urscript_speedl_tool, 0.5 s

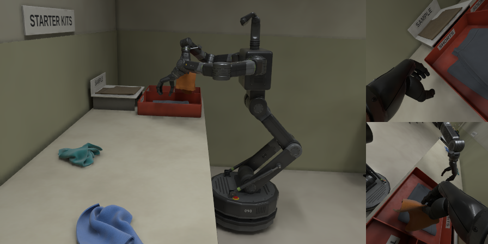R 43 348 2383, 0 100 0, -1 0 -100, 0, tips 13 35 124, 23 51 126, 1 51 126, -13 48 122, -28 49 109. L -94 440 2055, -8 100 3, 94 8 -33, 40, tips 15 -19 124, 21 -74 125, 4 -74 125, -13 -75 122, -27 -77 109. Base. Camera 602, 1 29 96, 100 -4 0

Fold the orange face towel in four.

speedl(in_tool([0.000, 0.000, 0.000, 0.00, 0.00, 0.00]), a=5) # right
rq_move(255) # right
set_thumb([0.000, 0.000, 0.000]) # right
set_index([0.000, 0.000, 0.000]) # right
set_middle([0.000, 0.000, 0.000]) # right
set_ring([0.000, 0.000, 0.000]) # right
set_little([0.000, 0.000, 0.000]) # right
speedl(in_tool([0.000, 0.000, 0.000, 0.00, 0.00, 0.00]), a=5) # left
rq_move(148) # left
set_thumb([0.000, 0.000, 0.000]) # left
set_index([0.000, 0.000, 0.000]) # left
set_middle([0.000, 0.000, 0.000]) # left
set_ring([0.000, 0.000, 0.000]) # left
set_little([0.000, 0.000, 0.000]) # left
set_base([-0.006, -0.037, -0.002])
